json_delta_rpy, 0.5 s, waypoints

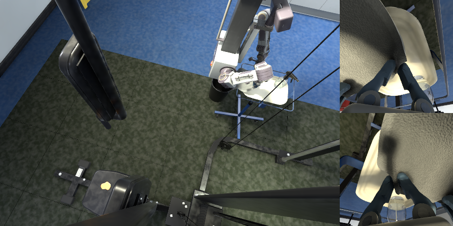R 305 -75 216, 20 6 -98, -70 71 -10, 4. L 306 63 216, 21 -6 -98, 70 70 10, 4. Base. Camera -171 -1065 1526, -8 39 -92, 96 27 3

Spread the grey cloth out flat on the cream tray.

{"right": {"position": {"x": 56.7, "y": -2.7, "z": 117.6}, "rotation": {"roll": -0.2, "pitch": -22.7, "yaw": 0.0}, "grip": 0.08}, "left": {"position": {"x": 56.9, "y": -1.2, "z": 117.8}, "rotation": {"roll": 0.2, "pitch": -22.5, "yaw": 0.1}, "grip": 0.09}, "base": {"forward": -0.1, "left": -0.1, "turn_left": 0.0}}
